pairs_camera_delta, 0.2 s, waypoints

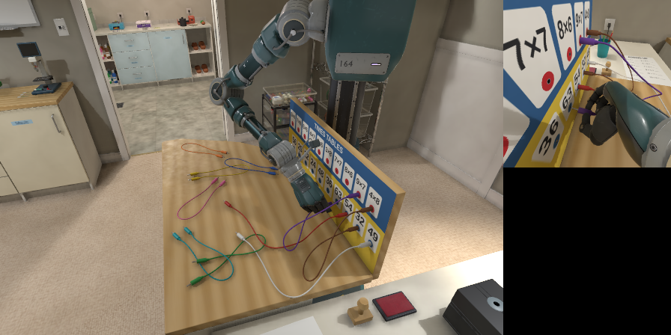R 238 127 921, 59 62 52, 17 53 -83, 1, tips 18 34 106, 19 55 107, 7 45 63, -10 42 56, -22 42 51. Base. Camera 689, -4 -84 -55

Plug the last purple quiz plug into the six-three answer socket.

position x=+4 y=-1 z=+1 grip=-1 thumb thumb_x=+1 thumb_y=+9 thumb_z=-4 index index_x=+1 index_y=-9 index_z=-5 middle middle_x=+0 middle_y=-1 middle_z=+0 ring ring_x=+0 ring_y=+0 ring_z=+0 little little_x=+1 little_y=-1 little_z=+1 | base forward=+0 left=+0 turn_left=+0.0
